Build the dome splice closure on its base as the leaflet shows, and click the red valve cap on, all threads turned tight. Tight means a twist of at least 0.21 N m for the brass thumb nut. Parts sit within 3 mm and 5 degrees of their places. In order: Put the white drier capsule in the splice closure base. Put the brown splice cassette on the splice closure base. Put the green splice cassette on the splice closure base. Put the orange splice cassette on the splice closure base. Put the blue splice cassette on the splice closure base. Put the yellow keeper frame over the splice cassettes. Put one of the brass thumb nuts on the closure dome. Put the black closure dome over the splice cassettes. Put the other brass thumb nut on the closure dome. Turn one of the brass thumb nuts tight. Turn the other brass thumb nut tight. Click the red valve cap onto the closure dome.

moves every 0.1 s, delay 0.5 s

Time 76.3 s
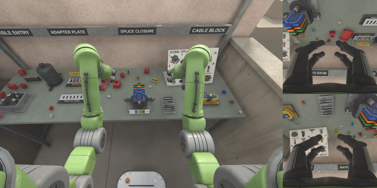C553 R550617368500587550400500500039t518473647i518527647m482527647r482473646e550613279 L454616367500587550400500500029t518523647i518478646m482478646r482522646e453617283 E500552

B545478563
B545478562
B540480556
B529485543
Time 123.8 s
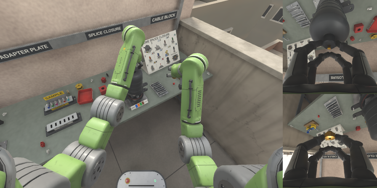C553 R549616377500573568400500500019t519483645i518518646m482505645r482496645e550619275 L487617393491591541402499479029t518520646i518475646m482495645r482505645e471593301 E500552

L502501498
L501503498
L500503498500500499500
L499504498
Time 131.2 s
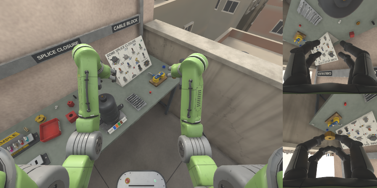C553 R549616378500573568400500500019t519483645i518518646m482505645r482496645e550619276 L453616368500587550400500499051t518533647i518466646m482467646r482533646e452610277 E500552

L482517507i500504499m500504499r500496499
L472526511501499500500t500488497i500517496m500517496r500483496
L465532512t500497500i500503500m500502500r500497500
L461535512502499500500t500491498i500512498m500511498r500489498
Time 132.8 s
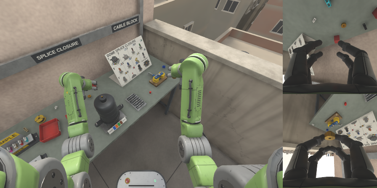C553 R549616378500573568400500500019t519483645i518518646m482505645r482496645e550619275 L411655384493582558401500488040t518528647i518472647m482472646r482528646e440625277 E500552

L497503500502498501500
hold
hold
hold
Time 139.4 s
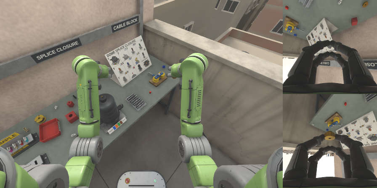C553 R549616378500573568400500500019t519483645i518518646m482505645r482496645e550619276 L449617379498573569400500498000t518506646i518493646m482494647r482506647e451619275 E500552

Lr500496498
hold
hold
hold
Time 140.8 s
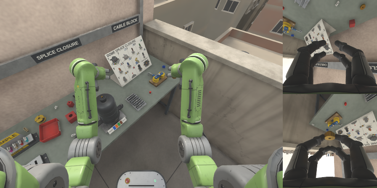C553 R549616378500573568400500500019t519483645i518518646m482505645r482496645e550619276 L440624381497573568400501495028t518523647i518479647m482478647r482522647e448621274 E500552

L463537506500494501500
L467539506501495501500i500501500m500501500r500499500
L469542506501495500500
L471541505500495500500
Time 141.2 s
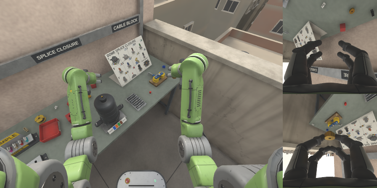C553 R549616378500573568400500500019t519483645i518518646m482505645r482496645e550619276 L422637385492573568401500488043t518530647i518471647m482470647r482530646e444625274 E500552

L476535504500495501500
L482526503
L491514501501498500500
hold
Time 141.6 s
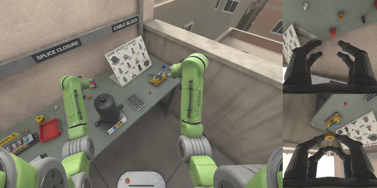C553 R549616378500573568400500500019t519483645i518518646m482505645r482496645e550619276 L406653388487573567402500481042t518529647i518471647m482471647r482529646e439627276 E500552

hold
hold
hold
hold
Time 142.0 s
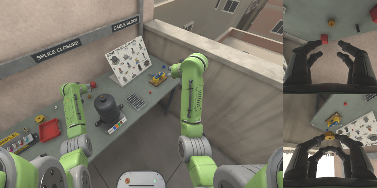C553 R549616378500573568400500500019t519483645i518518646m482505645r482496645e550619275 L395668390483573566403500475041t518529647i518471647m482471647r482529646e436629278 E500552

hold
L501499500
hold
hold
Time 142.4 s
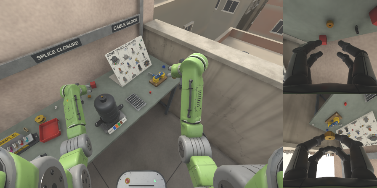C553 R549615378500573568400500500019t519483645i518518646m482505645r482496645e550619276 L394670390482573566404501474041t518529647i518471647m482471647r482529646e436629278 E500552

hold
L499509503
L498521509
L497533514
L496538516
L497535510
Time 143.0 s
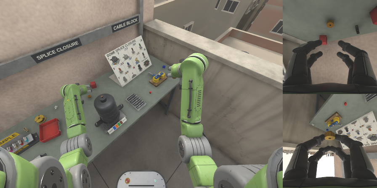C553 R549616378500573568400500500019t519483645i518518646m482505645r482496645e550619275 L394670390482573566404501474041t518529647i518471647m482471647r482529646e436629278 E500552

L499525503
L500516499
L501509498
L501504499
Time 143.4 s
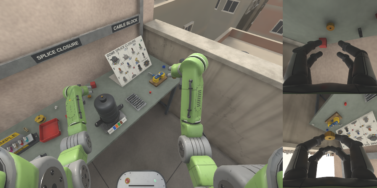C553 R549615378500573568400500500019t519483645i518518646m482505645r482496645e550619276 L393678394483573566403501474041t518529647i518471647m482471647r482529646e435629282 E500552

hold
hold
hold
L500501498t500497500i500503500m500503500r500497500
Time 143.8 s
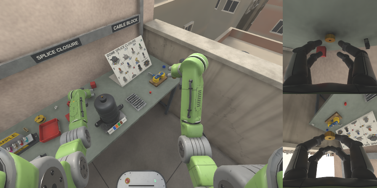C553 R549616377500573568400500500019t519483645i518518646m482505645r482496645e550619275 L393690397483573566403501474041t518529647i518471647m482471647r482529646e433628285 E500552

L500503497t500495500i500506500m500505500r500495500
Lt500495500m500505500
Lt500495500i500506500m500505500r500495500
Lt500495500i500506500m500505500r500495500
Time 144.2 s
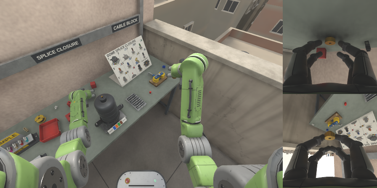C553 R549616378500573568400500500019t519483645i518518646m482505645r482496645e550619275 L393691397482573566404501474041t518529647i518471647m482471647r482529646e433628286 E500552

Lt500495500i500506500m500505500r500495500
Lt500495500i500506500m500505500r500495500
Lt501500500i500501499m500505500r500495500
Lt500501499m500505500r500495500
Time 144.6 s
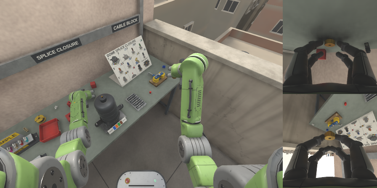C553 R549615378500573568400500500019t519483645i518518646m482505645r482496645e550619275 L393692397482573566404501474033t518524647i518476647m482475647r482525646e433628286 E500552

Lm500505500r500495500
Lm500505500r500495500
Lm500505500r500495500
Li500500501m500505500r500495500
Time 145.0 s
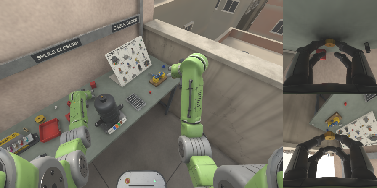C553 R549616378500573568400500500019t519483645i518518646m482505645r482496645e550619275 L393692397482573566404501474025t518520647i518480647m482481647r482520646e433628286 E500552

Lm500505500r500495500
Lm500506500r500495500
Lm500506500r500495500
Lt500497499i500507498m500505498r500495498
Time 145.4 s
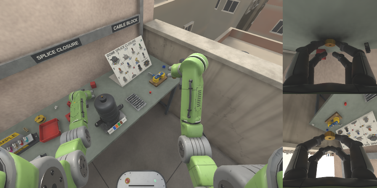C553 R549616378500573568400500500019t519483645i518518646m482505645r482496645e550619275 L393692397482573566404501474026t518522646i518479646m482486647r482514647e433628286 E500552

Lt500490497i500516494m500513493r500487493
Lt500488496i500519492m500516490r500484491
Li500517493
Lt500488496m500515492
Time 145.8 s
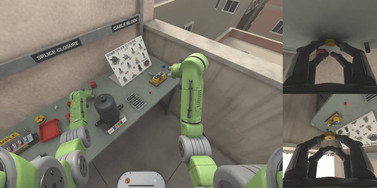C553 R549615378500573568400500500019t519483645i518518646m482505645r482496645e550619275 L393692397482573566404501474026t518522646i518479647m482492647r482508647e433628286 E500552

hold
Ri501464480 Li500516495
hold
Ri501464480 L501497499
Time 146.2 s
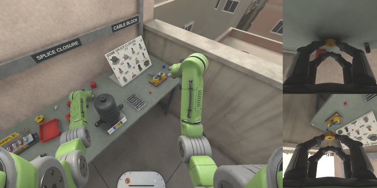C553 R549616378500573568400500500019t519483645i518518646m482505645r482496645e550619275 L393692397482573566404501474022t518520646i518482646m482495646r482506646e433628286 E500552

Ri501464480 L501495499
Ri501464480 L501486499
Ri501464480 L501474498
Ri501464480 L505462497500501500500
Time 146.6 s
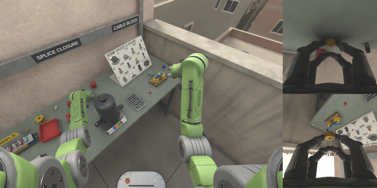C553 R549616378500573568400500500019t519483645i518518646m482505645r482496645e550619275 L393692397482573566404501474022t518520646i518482646m482495646r482506645e433628286 E500552

Ri501464480 L513456495500503500500t500487495i500519492m500517491r500483491
Ri501464480 L519452494500504500500t500485494i500523490m500520489r500480489
Ri501464480 L522451493500504500500t500482492i500526488m500524486r500477486
Ri501464480 L523452492500504500500t500480491i500529486m500527483r500474484
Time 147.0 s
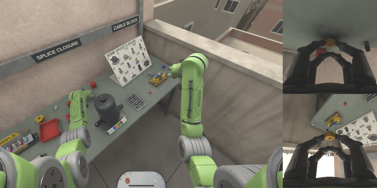C553 R549616377500573568400500500019t519483645i518518646m482505645r482496645e550619275 L393690397482573566404500474022t518520646i518482647m482495646r482506645e433628285 E500552

Ri501464480 L524452492500504500500t500478490i500532484m500530481r500471482
Ri501464480 L526453492500504500500t500476489i500535481m500532478r500468479
Ri501464480 L528454491500505500500
Ri501464480 L532458490499505500500
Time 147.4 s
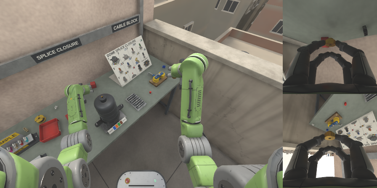C553 R549616378500573568400500500019t519483645i518518646m482505645r482496645e550619275 L397673395484573567403500477021t518520646i518482646m482495645r482505645e436628282 E500552

Ri501464479 L537462488499505499500
Ri501464479 L540466487500505499500
Ri501464480 L542468487500505500500
Ri502464480 L542469487500504500500e512496498
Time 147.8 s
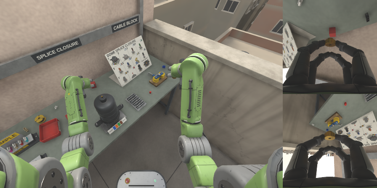C553 R549616378500573568400500500019t519483645i518518646m482505645r482496645e550619275 L407653392488573568402500482020t518519645i518483646m482495645r482505645e439626279 E500552

Ri502464480 L543470486500504499500e512495500
Ri502464480 L543470486500505499500e512494500
Ri502464480 L543469486500505500500
Ri502464480 L538473487499504500500
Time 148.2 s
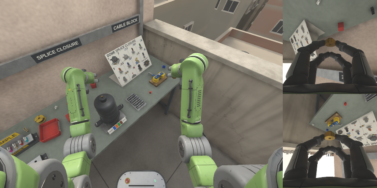C553 R549616378500573568400500500019t519482645i518518646m482505645r482496645e550619275 L422637388492573568401500489020t518519645i518483646m482495645r482505645e443623276 E500552

Ri502464480 L531478490499503500500
Ri502464480 L521486493500503499500
Ri502464480 L510494496
Ri502464480
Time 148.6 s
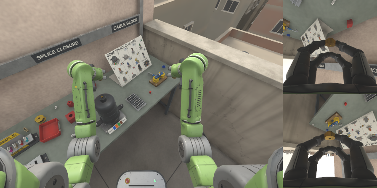C553 R549616378500573568400500500019t519482645i518518646m482505645r482496645e550619276 L439624382496573569400500495020t518519645i518483646m482495645r482505645e448622275 E500552

Ri502464480
Ri502464480
Ri502464480 L500499499
Ri502464480
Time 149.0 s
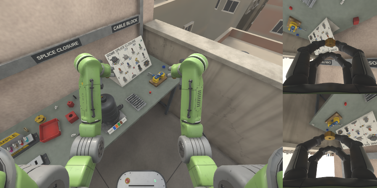C553 R549616378500573568400500500019t519482645i518518646m482505645r482496645e550619276 L452615378499573569400500499020t518519645i518483646m482495645r482505645e452618275 E500552

Ri502464480 B501497506
Ri502464480 L500499499 B503493516
Ri502464480 B505488529
Ri502464480 B508483540
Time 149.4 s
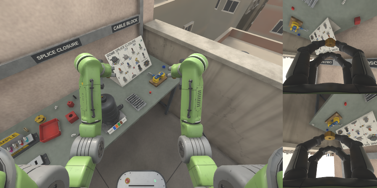C553 R549616378500573568400500500019t519482645i518518646m482505645r482496645e550619275 L453615378500573569400501500020t518519645i518483646m482495645r482505645e452618275 E500552

Ri502464480 B510478551
Ri502464480 B511474560
Ri502464480 B513471567
Ri502464480 B514469573
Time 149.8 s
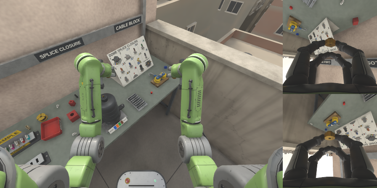C553 R549616378500573568400500500019t519482645i518518646m482505645r482496645e550619275 L453615378500573569400501500020t518519645i518483646m482495645r482505645e453618276 E500552

Ri502464480 B515468577
Ri502464480 B516467579
Ri502464480 B516466580
Ri502464480 B516467578
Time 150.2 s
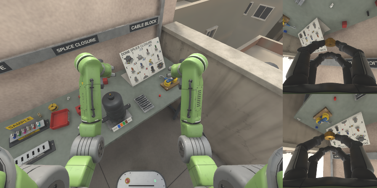C553 R549616378500573568400500500019t519482645i518518646m482505645r482496645e550619274 L453615378500573569400501500020t518519645i518483646m482495645r482505645e452618276 E500552

Ri502464480 B515469575
Ri502464480 B514471569
Ri502464480 B512473562
Rt499523489i502464480 B510477554
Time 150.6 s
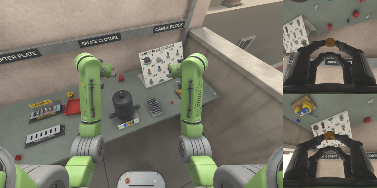C553 R549616378500573568400500500019t519482645i518518646m482505645r482496645e549619274 L453615378500573569400501500020t518519645i518483646m482495645r482505645e452618276 E500552

Ri502464480 B508482544
Ri502464480 B506486533
Ri502464480 B504491521
Ri502465480 B501496510
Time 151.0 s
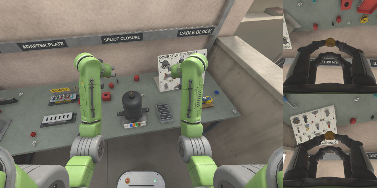C553 R548616378500573568400500500019t519482645i518518646m482505645r482496645e549619274 L453615378500573569400500500020t518519645i518483646m482495645r482505645e451618276 E500552

Ri502465480
Ri502465480
Rt501523489i502465480
Ri501465480
